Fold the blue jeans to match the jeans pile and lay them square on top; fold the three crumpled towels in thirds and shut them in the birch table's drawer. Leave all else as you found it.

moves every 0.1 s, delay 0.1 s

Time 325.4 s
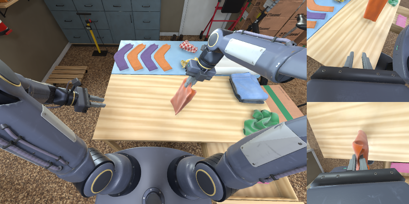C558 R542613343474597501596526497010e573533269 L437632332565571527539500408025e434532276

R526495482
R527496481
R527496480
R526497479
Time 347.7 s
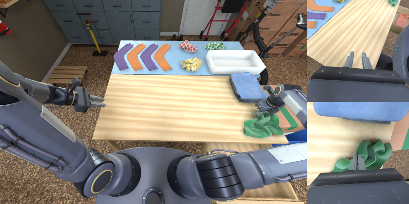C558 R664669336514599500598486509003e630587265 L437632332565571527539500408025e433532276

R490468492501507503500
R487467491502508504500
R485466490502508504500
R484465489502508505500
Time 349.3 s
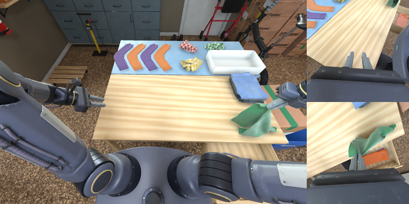C558 R627616316490599510588514455003e599544241 L437632332565571527539500408025e434532276

R464478495501511507500e487496483
R465477499501511507500e495500484
R463476503500512507500e499502487
R462475505499512507500e500502492
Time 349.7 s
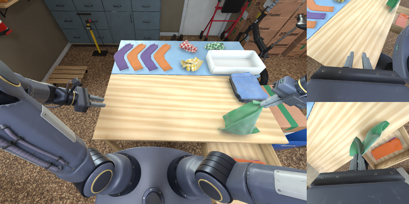C558 R612607314483598514577522441003e592541234 L437632332565571527539500408025e434532277

R463476506498512507500e499501496
R463476508499512507500
R463477509499512507500
R461477509499512507500
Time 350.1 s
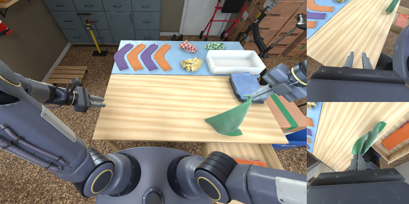C558 R595597317476596516563528427003e591541232 L437632332565571527539500408025e434532277

R461478510499512507500
R463480510499512506500
R463481510499512506500
R464482510499511507500
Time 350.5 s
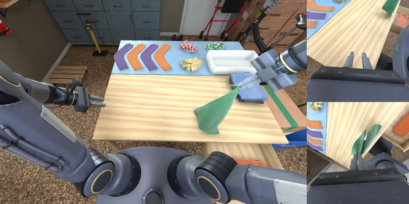C558 R578587322471594519545531416003e590540233 L437632332565571527539500408025e434532277

R465484511498510507500
R465485512498509506500
R467485514498508505500
R468486515498508505500
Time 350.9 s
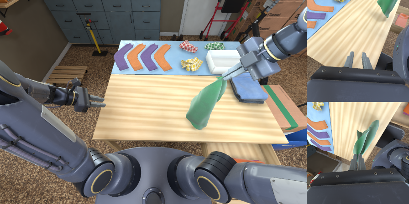C558 R562580327465591521528532410003e588538238 L437632332565571527539500408025e434532277

R469488516498508505500
R470488517498508505500
R470488518498507505500
R471489519499507505500
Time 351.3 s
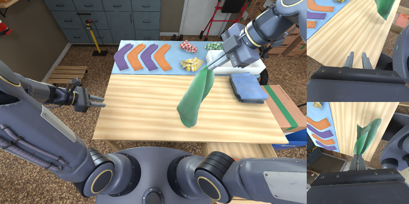C558 R550575334462590522517530406003e583535246 L437632332565571527539500408025e434532277

R472490519499507505500
R473491519498507505500
R474492519498507505500
R475492520499507504500
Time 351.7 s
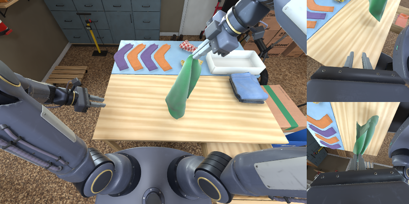C558 R536570344457587524503528404003e577532255 L437632332565571527539500408025e434532276

R477492520499506504500
R477493519499506504500
R485496512499504503500e487498510
hold
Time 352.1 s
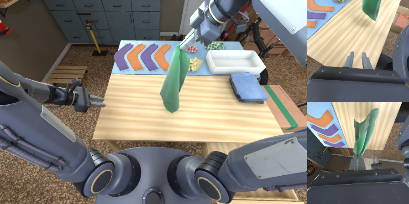C558 R527568352455586525493525403003e571531263 L437632332565571527539500408025e434532276

hold
hold
hold
hold
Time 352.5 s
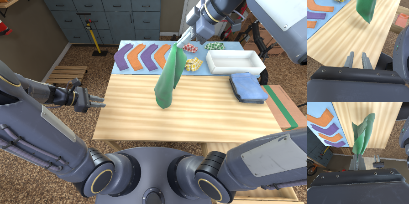C558 R524567354454585526490525404003e569531264 L437632332565571527539500408025e434532276

hold
R501500499
hold
hold
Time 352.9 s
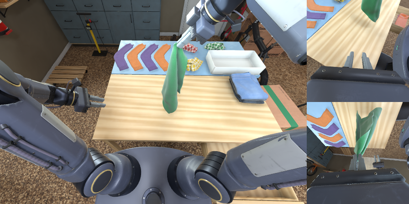C558 R524567355454585526491525404003e569531264 L437632332565571527539500408025e434532276

hold
hold
hold
hold
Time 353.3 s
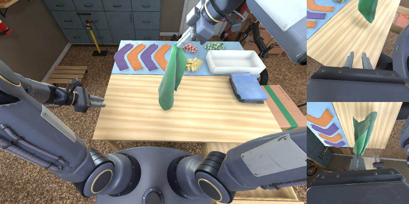C558 R524567355454585526491525404003e569531264 L437632332565571527539500408025e434532276

hold
hold
hold
hold
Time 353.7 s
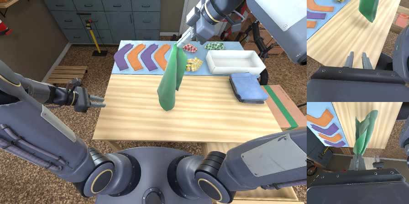C558 R524567355454585526491525404003e569531264 L437632332565571527539500408025e434532276

hold
hold
hold
hold
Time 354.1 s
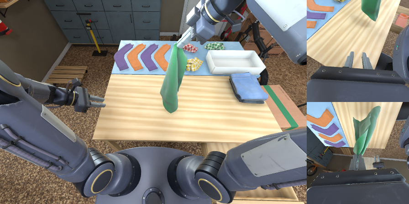C558 R524567355454585526491525404003e569531264 L437632332565571527539500408025e434532276

hold
hold
hold
hold
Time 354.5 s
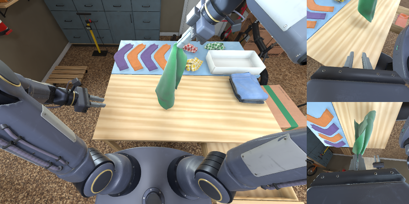C558 R524567355454585526491525404003e569531264 L437632332565571527539500408025e434532276

hold
hold
hold
hold
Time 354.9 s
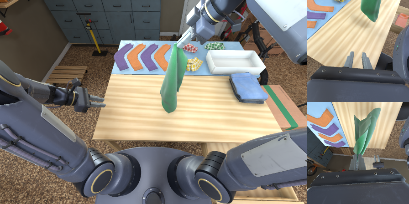C558 R524567355454585526491525404003e569531264 L437632332565571527539500408025e434532276

hold
hold
hold
hold
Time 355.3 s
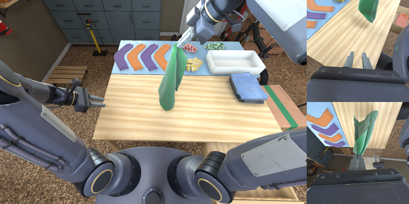C558 R524567355454585526491525404003e569531264 L437632332565571527539500408025e434532276

hold
hold
hold
hold
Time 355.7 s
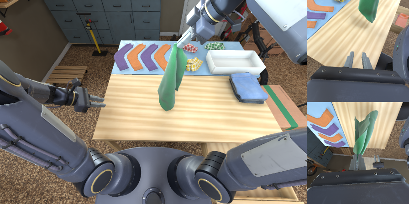C558 R524567355454585526491525404003e569531264 L437632332565571527539500408025e434532276

hold
hold
hold
hold
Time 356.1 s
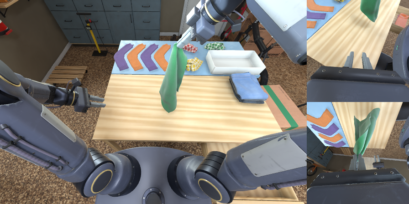C558 R524567355454585526491525404003e569531264 L437632332565571527539500408025e434532276

hold
hold
hold
R501499498503496499500 L501499500
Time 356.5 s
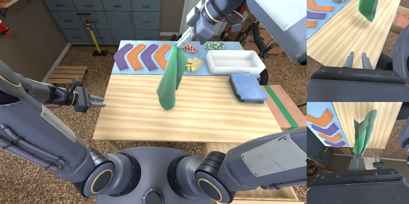C558 R524567355454585526491525404003e569531264 L437632332565571527539500408025e434532276

R500499498505492497500 L502500500501500499500
R500499498506490496500 L502500500501501498500
R500499498506489496500 L502500501
R500499499506488497500 L502500501501501499500
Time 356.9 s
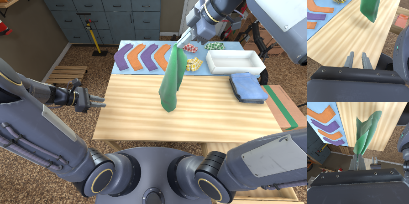C558 R524567354454585527499529404003e569531264 L438632332566570528539500408025e434533278

R500499498507487497500 L502499500501501498500
R499499498507487496500 L501499500
R500499498507488496500 L502500501501501499500
R500499499507488496500 L502500501501501498500
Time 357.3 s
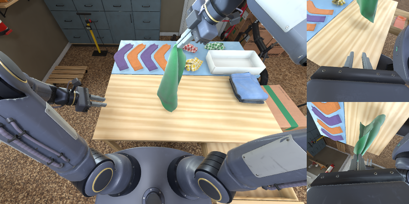C558 R524567354454585526521539411003e570531264 L439632333568568527537500407025e434533280

R500499499507487496500 L502500501
R500499498507486495500 L502500501501501498500
R500499498508486495500 L502499501
R500499498508486496500 L502499501501501498500
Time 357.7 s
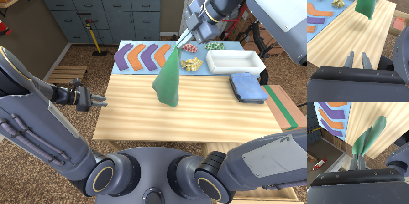C558 R524567354455585527538545419003e570531264 L439633334570566527536500407025e434534283

R500499498508486496500 L503500501501501498500
R501499499508485495500 L503500501501501498500
R501500499508485495500 L502500500
R500500499508485495500 L502500501501501498500
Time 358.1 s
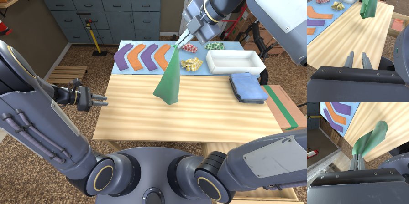C558 R523567354455585527560551438003e571531264 L440633335573563527534500406025e434535285

R500499498508485496500 L503500501501501498500
R500499499508485496500 L503500501501501498500
R501499499508484495500 L503500501501501498500
R501499499508485495500 L502500501500501498500
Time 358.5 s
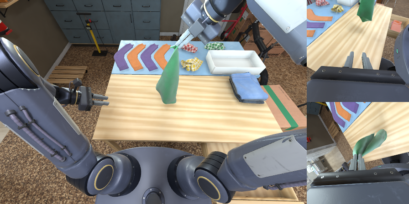C558 R523567354454585527575553461003e571531264 L442633336575561526533500406025e434536287

R500499499508485495500 L502499501501501498500
R500499498509484495500 L502499501501501498500
R500499498509484495500 L502500501501501498500
R501499499508485495500 L503500501501501498500
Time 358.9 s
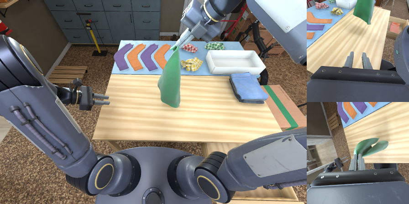C558 R523567354455585526585550484003e571531264 L442633336577558526532500405025e433537290

R501500499508485495500 L503500501501501498500
R500500499509484495500 L502500501501501498500
R500499498509484495500 L502500501500501498500
R501499498508485496500 L503500501500501498500
